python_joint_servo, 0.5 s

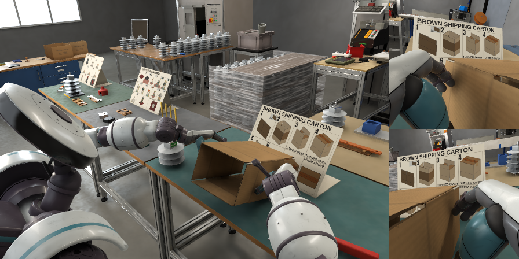R joints 107 58 -70 113 56 -41 81, 817 -126 151, 19 67 -72, 98 -10 16, 97, tips 19 -1 153, 34 116 155, 9 116 154. L joints 106 60 -68 112 60 -39 73, 816 139 153, 18 -67 -72, -98 -5 -20, 97, tips 19 1 153, 30 -116 154, 6 -117 154. Torso joints 291. Base. Camera 26 -706 796, 57 72 -41, 77 -64 -5
right.servo_j([1.870, 1.019, -1.214, 1.969, 0.972, -0.717, 1.414])
right.gripper.move(0.097)
right.move_thumb(0.019, -0.001, 0.153)
right.move_index(0.034, 0.116, 0.155)
right.move_middle(0.009, 0.116, 0.154)
left.servo_j([1.844, 1.042, -1.180, 1.955, 1.052, -0.674, 1.276])
left.gripper.move(0.097)
left.move_thumb(0.019, 0.001, 0.153)
left.move_index(0.030, -0.116, 0.154)
left.move_middle(0.006, -0.117, 0.154)
torso.move(0.291)
base.move(0.000, 0.000, 0.000)

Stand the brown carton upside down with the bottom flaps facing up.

right.servo_j([2.034, 0.917, -1.210, 1.791, 1.457, -1.069, 1.286])
right.gripper.move(0.093)
right.move_thumb(0.027, 0.001, 0.154)
right.move_index(0.035, 0.114, 0.155)
right.move_middle(0.009, 0.115, 0.154)
left.servo_j([2.002, 0.943, -1.172, 1.783, 1.489, -1.051, 1.189])
left.gripper.move(0.095)
left.move_thumb(0.028, -0.001, 0.154)
left.move_index(0.031, -0.116, 0.155)
